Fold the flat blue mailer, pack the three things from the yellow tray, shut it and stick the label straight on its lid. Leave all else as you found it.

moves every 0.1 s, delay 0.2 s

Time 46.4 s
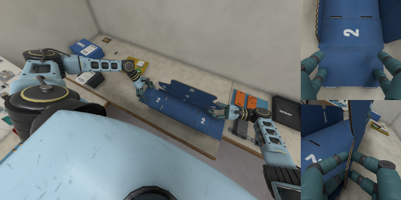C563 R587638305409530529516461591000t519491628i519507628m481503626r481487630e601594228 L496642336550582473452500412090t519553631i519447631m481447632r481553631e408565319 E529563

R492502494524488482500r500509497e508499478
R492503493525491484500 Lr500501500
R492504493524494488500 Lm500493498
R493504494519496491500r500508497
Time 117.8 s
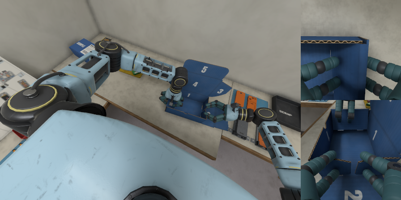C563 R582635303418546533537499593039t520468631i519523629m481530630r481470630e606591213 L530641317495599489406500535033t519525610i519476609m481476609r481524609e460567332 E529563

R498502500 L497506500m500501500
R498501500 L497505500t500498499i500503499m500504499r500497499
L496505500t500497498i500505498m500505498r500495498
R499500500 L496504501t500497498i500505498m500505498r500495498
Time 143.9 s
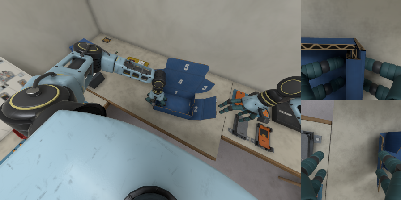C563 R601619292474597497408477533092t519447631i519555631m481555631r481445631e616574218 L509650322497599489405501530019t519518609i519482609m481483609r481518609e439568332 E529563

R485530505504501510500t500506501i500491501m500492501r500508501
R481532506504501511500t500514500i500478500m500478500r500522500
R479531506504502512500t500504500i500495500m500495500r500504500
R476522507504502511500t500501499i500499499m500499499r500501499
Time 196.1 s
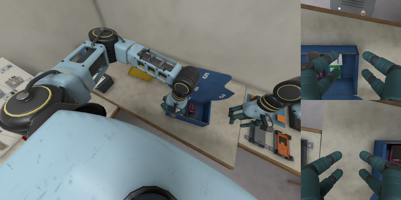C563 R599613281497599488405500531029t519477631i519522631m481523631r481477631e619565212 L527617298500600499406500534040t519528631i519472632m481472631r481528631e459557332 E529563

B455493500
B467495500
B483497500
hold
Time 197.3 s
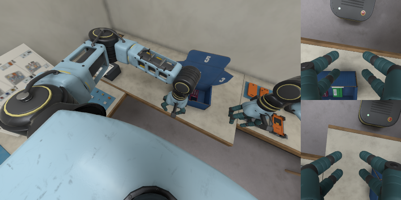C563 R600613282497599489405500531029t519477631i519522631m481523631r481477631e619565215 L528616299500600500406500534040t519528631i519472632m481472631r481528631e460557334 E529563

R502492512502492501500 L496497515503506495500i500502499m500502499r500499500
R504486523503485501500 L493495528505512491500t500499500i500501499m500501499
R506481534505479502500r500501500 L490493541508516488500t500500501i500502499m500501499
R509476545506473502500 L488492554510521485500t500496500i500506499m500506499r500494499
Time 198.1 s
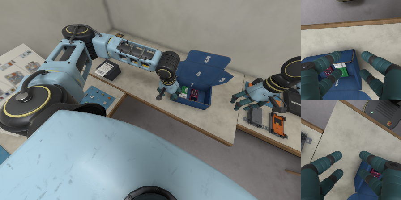C563 R603605298496600494400496499029t519477631i519522631m481523631r481478631e617564227 L525614318519598508418511557033t519525631i519476630m481476630r481525630e441555334 E529563

R506477549509467502500 L490490560513527481500t500500501i500499501m500499501r500500501
R503481547509467502500 L493490553513527481500t500497499i500505499m500505499r500495499
R500483545508467502500r500501500 L497490546513527480500t500501501i500499501m500498501r500501501
R498485544508467502500 L500491539512527480500t500500501m500499500r500501500
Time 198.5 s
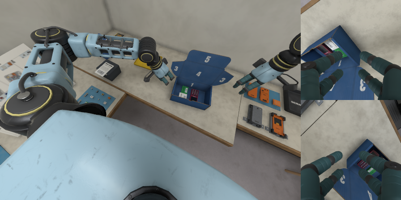C563 R607596318492600501410493456027t519478631i519522631m481522631r481478631e613560241 L521610342547588510448518584029t519523631i519478630m481478630r481522631e421554328 E529563

R497487541508469502500 L503490535513526479500t500501500i500499500m500499500r500501500
R497490534507474502500 L504490532512526480500t500496499i500506499m500506499r500494499
R498492525506480502500 L505490530512525480500t500498499i500501500m500500501r500499500
R499495514504488501500 L504491524511522483500t500496499i500505499m500504499r500496499
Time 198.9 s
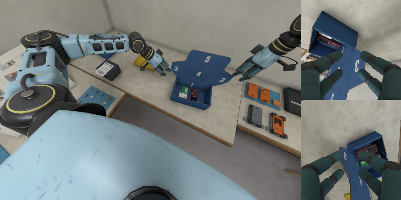C563 R607591331488599505430495428027t519478631i519522631m481522631r481479631e605554254 L522607354566575504477515596029t519523631i519478631m481478630r481522631e415555325 E529563

L504493517509517486500t500501501i500498501m500498501r500502501e511512504
L503494509t500501501
L502496503503504496500
hold
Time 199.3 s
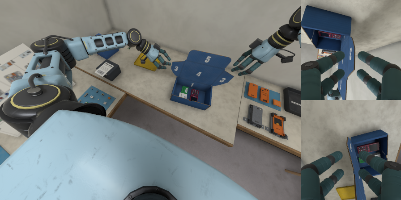C563 R606589338485599507445497417027t519478631i519522631m481522631r481479631e600551260 L524604364580559492508504600023t519520631i519481631m481480631r481519631e416560325 E529563

hold
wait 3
R500499498 L501500498
hold
hold
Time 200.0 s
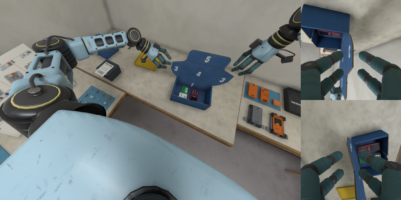C563 R606589338485599508445498417027t519478631i519522631m481522631r481479631e600551260 L524603365581558491509502600026t519521631i519479631m481479631r481521631e417560325 E529563

R500499498
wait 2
R499506499 L505503498
R497513499t500501500i500499500m500499500r500501500 L511507497t500499500i500501500m500501500r500499500
R495521500t500504499i500493498m500494498r500506498 L516511497
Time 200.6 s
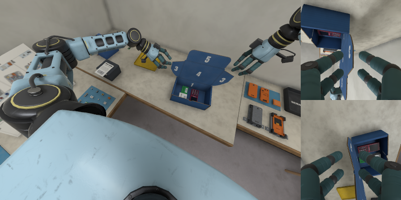C563 R606589338485599508445498417027t519478631i519522631m481522631r481479631e600551260 L524604365581558491509502600026t519521631i519479631m481479631r481521631e417560325 E529563

R494525501501500500500t500503500i500497500m500497500r500503500 L519513497i500502500r500498500
R495525501t500505499i500493498m500493498r500507498 L520514497t500496499i500507498m500506498r500493498
R495524500t500502501i500499501m500499501r500501501 L519513497t500497500i500503500m500503500r500497500
R496521500t500504499i500494499m500495499r500505499 L517512496t500495499i500507498m500507498r500493498
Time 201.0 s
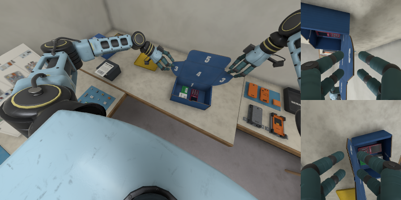C563 R605596339485599508445498417020t519481631i519518631m481518630r481482630e600554260 L529608364581558491510502600023t519520631i519481631m481480631r481519631e421562326 E529563

R497518499t500499500i500502501m500502501r500498501 L515510496t500501500i500499500m500499500r500501500
R498511499t500499500i500502501m500501501r500498501 L510506497t500500501i500498501m500499501r500502501
Ri500503501 Lt500501500i500497501r500503501
L501500499
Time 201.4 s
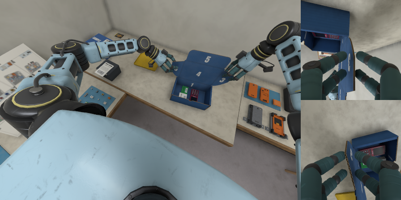C563 R603603339485598508445499417015t519484631i519515631m481516630r481485630e599558259 L535612363581558491510502600016t519517631i519485630m481484630r481515630e426565328 E529563

R499500498t500504500i500495500m500495500r500505500 Lt500495500i500505500m500505500r500495500
Lt500496500i500505500r500495500
Rt500505500i500495500m500495500r500505500 Lt500496500i500505500m500505500r500495500
Rt500505500i500495500m500495500r500505500 Lt500495500i500505500m500505500r500495500
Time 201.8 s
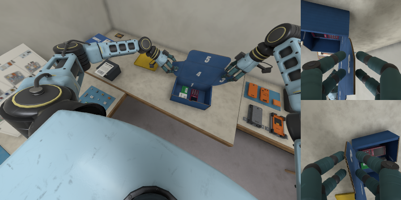C563 R603604339485598508445499417014t519485631i519515631m481515631r481485631e599558259 L536612363581558491509502600014t519515631i519485631m481485631r481515631e427565328 E529563

Rt500499500i500495500m500499500r500505500 Li500505500m500505500r500495500
Ri500495500r500505500 Lt500495500i500505500m500505500r500495500
Rt500498500i500495500r500505500 Lt500501500i500505500m500500499r500495500
Rt500504499i500496498m500494498r500504498 Lt500497499i500503499m500505498r500497499
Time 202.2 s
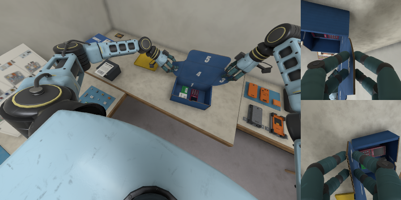C563 R603604339485598508445499417006t519487631i519509631m481512632r481491631e599558259 L536612363581558491509502600004t519511631i519491631m481489632r481509631e427566328 E529563

Rt500511496i500488493m500485493r500512493 Lt500491496i500511494m500515493r500489494
Rt500516493i500481488m500477488r500519488 Lt500485493i500518489m500523489r500482489
Rt500515493i500481488m500476487r500520488 Lt500484492i500520488m500524487r500480488
Ri500482489
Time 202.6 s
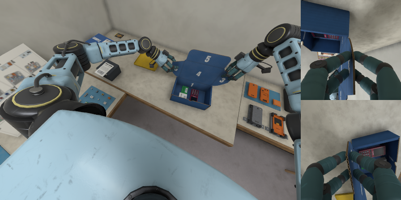C563 R603605339485598508445499417000t519489630i519504629m481510631r481495630e599558259 L536612363581558491509502600000t519509631i519494630m481491631r481506630e427565328 E529563

Rt500513494m500478488
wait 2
R500499497500503500500 L499499497501497500500
R499499495500506500500 L498499495501493500500
R497499493500510499500e507501493 L498500491501487501500e489487499
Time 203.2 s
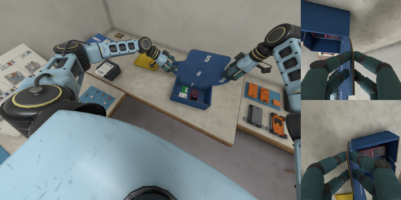C563 R603605339485598508445499417000t518490630i519503629m481509630r481495630e599558259 L536612363581558491509502600000t519508630i519495630m481492631r481505630e427566328 E529563

R496498491500513499500 L497500488501483501500
R494499490501515500500 L498500486501479501500
R493499489501517500500 L499500484500478500500
R492500489501522500500 L501501481500478499500
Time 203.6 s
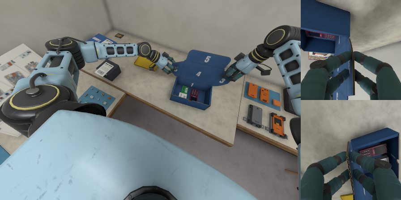C563 R602605338487599510435499424000t518490630i519503629m481509630r481495630e602559257 L536612361581558505494500600000t518508630i519495630m481492631r481505630e424562328 E529563

R491500490502528500500 L503501481501479499500e497513496
R490500491502532500500 L505500482502478498500e502524495
R489500492503533500500 L507500484503477498500
R488500493503534500500 L509500485503476498500
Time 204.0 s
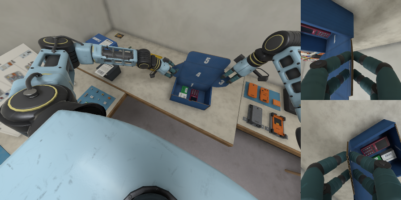C563 R600605335491598515417501444000t518490630i519503629m481509630r481495630e606562251 L535613356577558525469500595000t518508630i519495630m481492630r481506630e420560327 E529563

R487500493504534501500 L510500486504477498500t500486493m500520489
R486501494504534501500r500519489 L511501486504477497500
R486501495504533501500 L512501486504477497500
R485501496505533502500 L513501487504477496500
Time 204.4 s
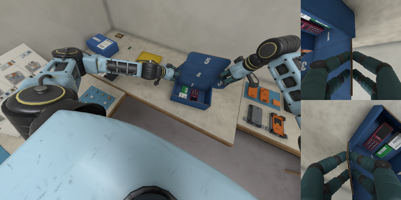C563 R597605332499598522402503481000t519490630i519503629m481508630r481494630e608565246 L537613352569555547445497583000t519507630i519494630m481494630r481507630e423569326 E529563

R485501497506533502500 L513502488504477496500
R485502497506533502500m500482490 L513502489505478496500t500487494i500521488m500518490
R485502497507531502500 L513503489506479496500
R486505492512522500500 L508506489511485495500
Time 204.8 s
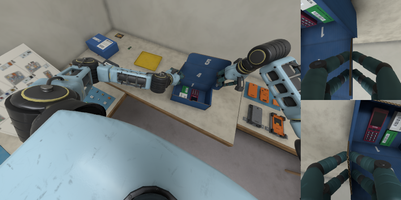C563 R594605331506596526401502517000t519490630i519503629m481506630r481493630e608568244 L540613349557551564426497568000t519507630i519494630m481495630r481508630e433579325 E529563

R488508487517511497500e510511474 L503509487516492493500t500488494m500517490r500477487
R489511483520503494500 L499511486520497493500
R490513483520499493500 L498513487521500493500
R491514483520498493500 L498513489521501494500
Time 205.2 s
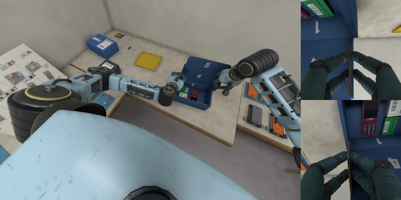C563 R590607329517591537411498545000t519490630i519503629m481506630r481493630e609572240 L542615346546536581414496551000t519506630i519493630m481495630r481509631e443588321 E529563

R492515485519496493500 L498513490520502495500
R494514486517494493500 L497512491518504496500e503507495
R495512489513493492500 L497510492516505498500
R496509493508494494500 L498507495
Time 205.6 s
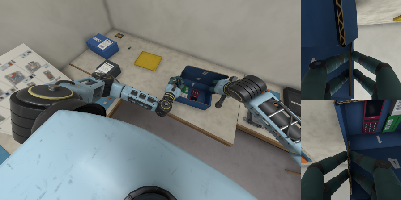C563 R588611324523580555410495544000t519490630i519503629m481506630r481493630e613576228 L541619343548516586414492549000t519506630i519493630m481495630r481509631e444593317 E529563

hold
L500501499502501501500i500522487m500516491r500475486
hold
hold
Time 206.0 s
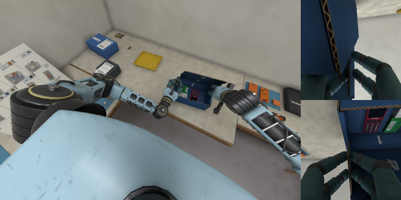C563 R588613322525571565408497538000t519490630i519503629m481506630r481493630e614577221 L540621342552503586415487551000t519506629i519493631m481495630r481509631e444594317 E529563

Rt500510496i500486492m500487493r500517491
Rt500503499i500495498m500496498r500506498
Rt500499500i500501500m500501500r500499500 L501499499501500501500t499490495i500523486
Rt500497500i500503500m500503500r500497500
Rt500497500i500503500m500503500
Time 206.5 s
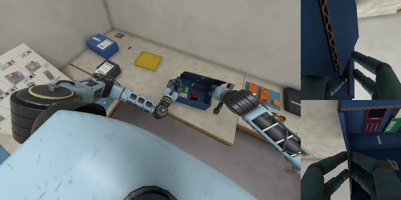C563 R588614322525571566408497538000t519489630i519504629m481507630r481491631e614577220 L540621342552502585415487552000t519506629i519493631m481495630r481509631e444594317 E529563

Rm500503500r500499499
L500500499
R499500499
R499499498t500499500i500502500m500502500r500500499
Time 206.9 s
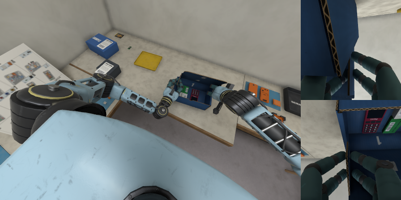C563 R587614322524571566407497537006t519485630i519507630m481510630r481487631e614577220 L541621342552502586415487552000t518506629i519493631m481495630r481509631e444594317 E529563

R497495494t500499499
R496489489t500495500i500508501m500506501r500495500
R494482483500499500500t500494500i500509501m500507501r500493500
R494478480498497499500t500492500i500510501m500508501r500492500
R499478481493492496500t500498501i500507501m500506501r500495501
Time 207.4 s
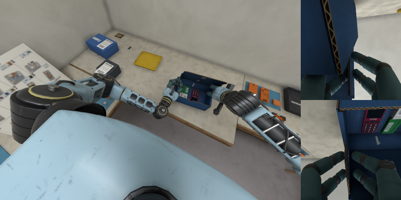C563 R587613320524571566407497537011t519483630i519510630m481512630r481485630e614577219 L541621342552502586415487552000t518506629i519492631m481495630r481509631e444594317 E529563

R506481484487485494500t500499501i500506501m500505501r500497501
R512485488481479492500i500504500m500504500
R515487491479476491500t500499500i500504500m500504500r500498500
R516488492478475490500
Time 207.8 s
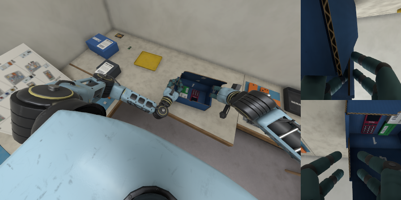C563 R586606315522574564405501532026t519477631i519519631m481519631r481479631e617572217 L541621342552502586415487552000t518506629i519492631m481495630r481509631e444594317 E529563

R517488493477474490500t500498500i500503500m500503500r500497500 Lt500491496m500515491r500475485
R517487494478473490500
R517483497479473490500t500497500i500503500m500503500r500497500
R517475505484471491500
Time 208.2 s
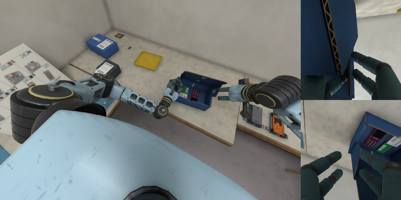C563 R591603311515586549401516503030t519477631i519523631m481523631r481477631e619565218 L541621342552502586415487552000t518506629i519492631m481495630r481509631e444594317 E529563

R517466515490470493500t500496500i500504500m500503500r500496500
R515458526495468495500i500503500r500497500 Li500524485r500475485
R508455533499467497500t500496500i500504500m500504500r500496500
R490462537499468497500
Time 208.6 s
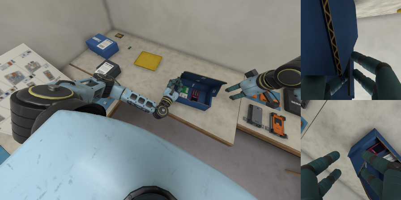C563 R597596311511594533409523466036t519474631i519526631m481526631r481474631e619560224 L541621342552503586415487552000t519506629i519492631m481495630r481509630e444594317 E529563

R470474537497472495500t500497500i500504500m500504500r500496500
R454487534495476494500
R446495531493480493500t500497500i500504500m500504500r500496500e472488550
R443500528493482493500e467488550
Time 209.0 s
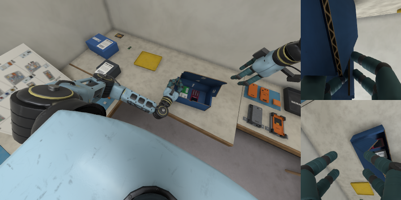C563 R598583322502595532429524434044t519470631i519530631m481530631r481470631e615555237 L541621342552502586415487551000t519506629i519492630m481495630r481509630e444594317 E529563

R443501527493484493500t500497500i500503500m500504500r500497500e462487549
R445501526493484494500
R449501524494486495500t500498500i500502500r500498500
R459501518495488496500
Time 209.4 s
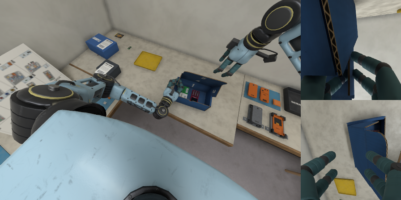C563 R580581333503597524449522417051t519467631i519533631m481533631r481467631e605551254 L541621341552502586415487552000t519505629i519492630m481495630r481508630e444594316 E529563

R471500513497492497500t500499500
R484500506499495498500i500501500r500499500
hold
Lt500492497i500525485m500515492r500474485
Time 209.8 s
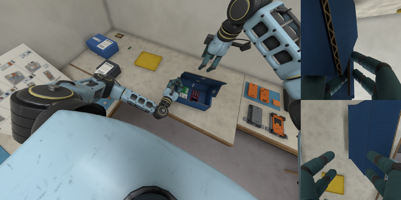C563 R563582341505599516465517408055t519465631i519535631m481535631r481465631e593548266 L541622341552502586415487551000t519505629i519492630m481495630r481508630e444594316 E529563

hold
hold
R498503493500502500500 Lt500488494i500531478m500521487r500468477
R496507487500503500500 Li500532477m500522486r500467476
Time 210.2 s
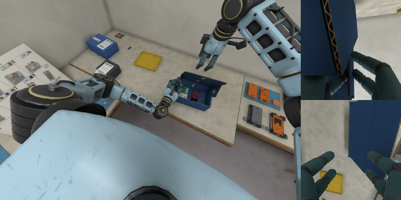C563 R561582342506598517467518407055t519464631i519536631m481535631r481464631e591548267 L541621341552502586415487552000t519506630i519492630m481495630r481508630e444594316 E529563

R494510482499504501500 Lr500468477
R493512480499504501500 Li500531478r500469478
R493513480498502501500
R493515482497501501500
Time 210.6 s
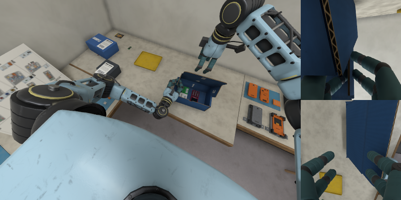C563 R560584339506598516465518408055t519464631i519536631m481535631r481464631e593550265 L541621341552503586415487552000t519505630i519492630m481495630r481508630e444594316 E529563

R494517484496500501500m500501500
R495519486496500502500
R496522488496500502500i500503500m500503500
R497524490
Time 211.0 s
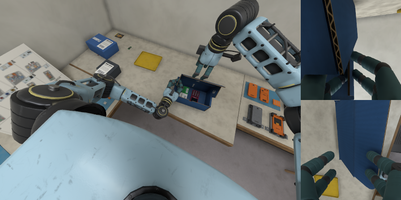C563 R558588334506599514463515409054t519464631i519534631m481534631r481464631e595553264 L541622341552502586415487552000t519505630i519492630m481495630r481508630e444594316 E529563

R498525494498500501500m500504500
R499525497i500505501m500505500
R500525500
R501524503501500499500m500505501
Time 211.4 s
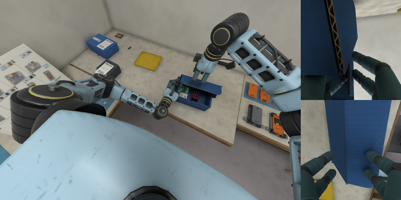C563 R557596330504599510462510408053t519464631i519534631m481533631r481464631e596557262 L541622341552502586415487552000t519505630i519492630m481495630r481508630e444594316 E529563

R502522506504500498500i500505501m500501501
R503518507505500498500m500499500
R502510504i500503500m500498500
R501502499501500500500m500498500
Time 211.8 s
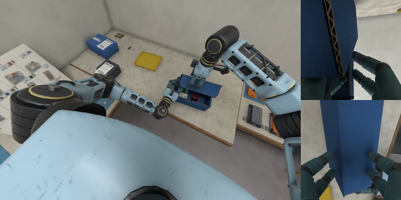C563 R557604331504599510462511408056t519464631i519537631m481538631r481464631e596560262 L541622341552502586415487552000t519505630i519492630m481495630r481508630e444594316 E529563

R499497496499500501500m500498500
R498494495497500501500
R498494496i500498500 Lt499488494i501532477m501522487r501469479
R499494497498500500500i500497500m500499500 Lt499491496i500525485m501517491r500476486
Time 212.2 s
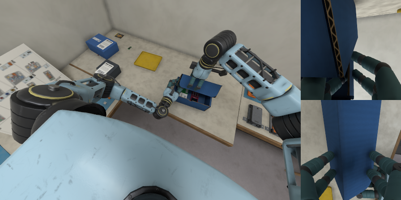C563 R557606332504599512462512408059t519464631i519539631m481537631r481464631e596561261 L541622341552502586415487552000t519505630i519492630m481495630r481508630e444594316 E529563

R500496498499500500500 Lt500497499i500509496m500506497r500491496
Lt500501500i500499500m500499500r500501500
Lt500503500i500497500m500497500r500503500
Lt500505500i500496500m500495500r500505500
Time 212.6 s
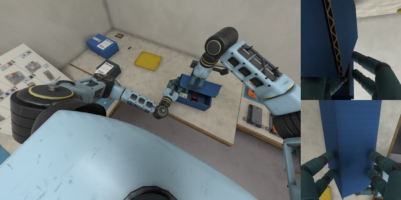C563 R557604331504600509462509408057t519464631i519538631m481536631r481464631e596560262 L541622341552502586415487552000t519506630i519492631m481494630r481508630e444594316 E529563

Lt500507501i500495500m500492500r500506500
Ri500498500 Lt500506501
Li500498500m500496500r500502501
L500500498t500503500i500498500m500497500r500501501
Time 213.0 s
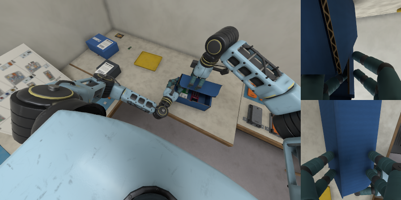C563 R557603331503600509462509408057t519464631i519537631m481536631r481464631e596560262 L541621341552502586415486552008t519511630i519487631m481489631r481513630e444594316 E529563

Rm500500501 L497500493t500502500i500499500
L494500485t500504500i500497500m500497500r500503500
Ri500498500 L489499473
L484499466t500503500i500497500m500497500r500503500
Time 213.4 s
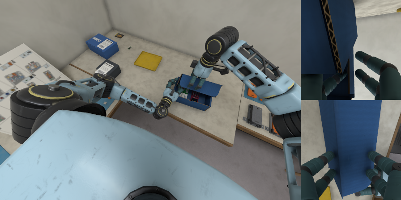C563 R557603331503600509462509408056t519464631i519537631m481536631r481464631e596560262 L541622341552502586415486552014t519515631i519484631m481485631r481516631e444594316 E529563

Rm500501500 L472497474
L460495490500500500500e467490502
L451493511497500500500e455477508
Re501497500 L452493526492500501500i500502500m500501500r500499500e450467510
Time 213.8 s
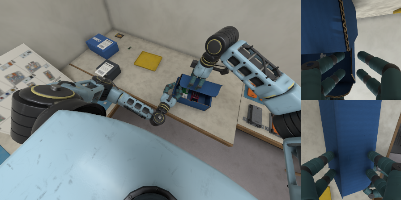C563 R557603331503600509462509408056t519464631i519536631m481536632r481464631e596560262 L535621332552503585416486552021t519519631i519481631m481481631r481519631e440596314 E529563

Ri500498499 L467496536483501503500i500501500m500501500r500499500e456463511
L486498540475502504500m500501500e469462512
L502501539469503505500t500499500e482465514
Ri500499500 L511502538466503506500t500499500i500501500r500499500e492467515
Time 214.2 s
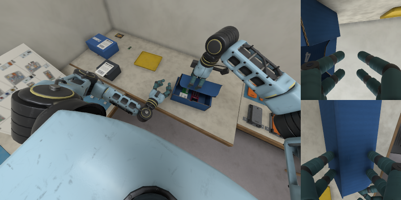C563 R557603331504600509462509408055t519464631i519536631m481536631r481464631e596560262 L520620338552511584416489553021t519519631i519482631m481482631r481518631e425586317 E529563

L514502537465503506500i500499500r500500501e499469516
L515502536465503506500i500499500r500501500e505470517
Ri500500501 L515502536465503506500i500499500r500501500
L515503537464504506500i500501500r500498499
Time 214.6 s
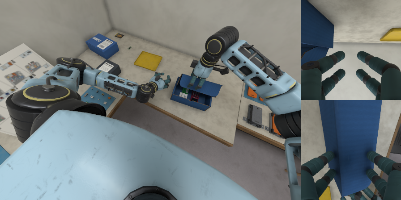C563 R557603331503600509462509408055t519464631i519535631m481537631r481464631e596559262 L522622352553545572418505557020t519518631i519482631m481482631r481518631e421575322 E529563

Rm500500499 L516503537464504505500t500497499i500507498m500505499r500493498
Rm500499499 L516502537464503505500t500501500i500501500m500499500r500499500
L517502537464503505500t500497500i500504499m500504499r500496499
Ri500501500 L519503535465503505500t500500501i500498501m500499501r500503501
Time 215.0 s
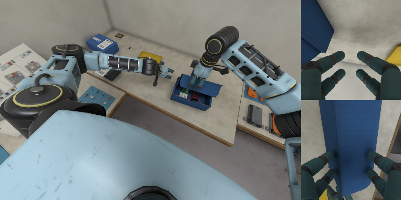C563 R557603331504600509462509408055t519464631i519535631m481536631r481464631e596559262 L527624365551573545419522555019t519518631i519483631m481483631r481516631e426566328 E529563

Rm500500501 L527506525470503504500
L536510512476502503500
L543514497485501502500
L544517485
